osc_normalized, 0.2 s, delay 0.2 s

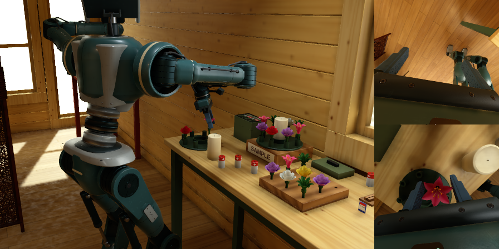R 448 -120 121, 17 -26 -95, -84 -54 0, 54. L 381 439 296, 0 0 -100, 0 -100 0, 110. Base. Camera -777 -1066 595, 71 63 -30, 67 -75 1

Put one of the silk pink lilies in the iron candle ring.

[0.005, 0.000, -0.057, -0.013, 0.014, 0.000, 0.05, 0.000, 0.000, 0.000, 0.000, 0.000, 0.000, -1.00, 0.000, 0.000, 0.000]
